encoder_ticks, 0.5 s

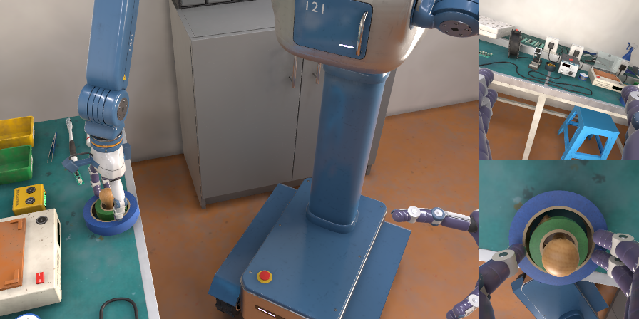R joints 124 10 97 154 22 -47, 564 -301 44, 9 -8 -99, -48 -88 3, 68, tips 0 -43 146, 12 42 146, -12 42 147. L joints 142 72 108 63 -43 -55, 575 307 228, 73 -68 -6, -66 -72 23, 126, tips 0 75 145, 12 -74 147, -12 -74 147. Torso joints 689. Camera 1066 280 759, -67 -37 -64, -48 88 0
3461,2165,3146,3804,2301,1512,68,0,-43,146,12,42,146,-12,42,147,3660,2872,3276,2760,1558,1419,126,0,75,145,12,-74,147,-12,-74,147,689

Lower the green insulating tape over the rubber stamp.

3552,2172,3183,3812,2355,1498,69,0,-44,146,12,43,146,-12,43,147,3661,2875,3277,2757,1561,1420,126,0,75,145,12,-74,147,-12,-74,147,689
